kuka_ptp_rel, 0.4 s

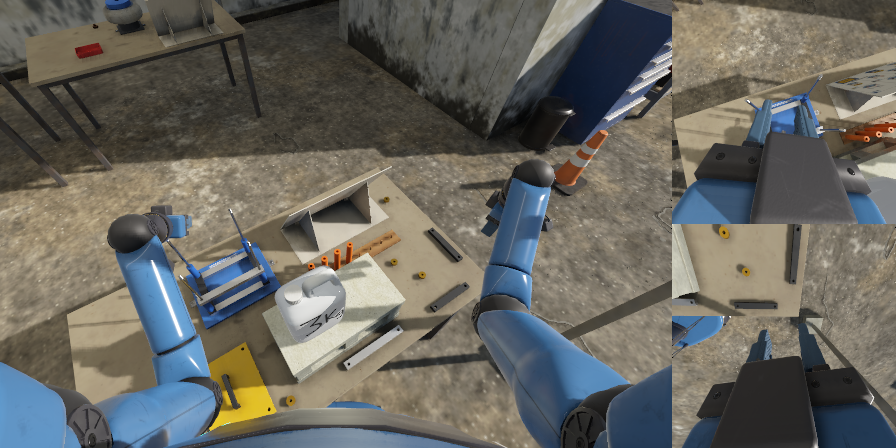R joints 23 30 81 0 -102 -70, 594 -435 351, 13 -7 -99, 72 -68 14, 40. L joints 25 7 117 9 -82 -20, 559 401 415, 66 14 -74, 9 -99 -11, 34. Torso joints 844. Base. Head 0 54. Camera 105 0 1040, 58 0 -81, 0 -100 0

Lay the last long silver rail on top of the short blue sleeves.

R: PTP_REL {A1 -0.14, A2 0.16, A3 -0.36, A4 -0.09, A5 0.14, A6 0.11}
L: PTP_REL {A1 0.01, A2 0.19, A3 -0.40, A4 0.01, A5 0.12, A6 -0.03}
SET_base({forward -0.1, left -7.0, turn_left -11.07})
